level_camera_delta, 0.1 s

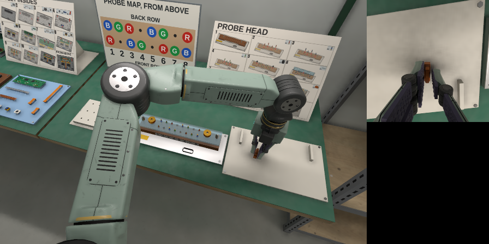R 237 583 358, 0 100 0, -90 0 43, 12. Base. Camera 621, -1 77 63, 100 1 0

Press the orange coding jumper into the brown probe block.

R500501500500500500488 B500500500
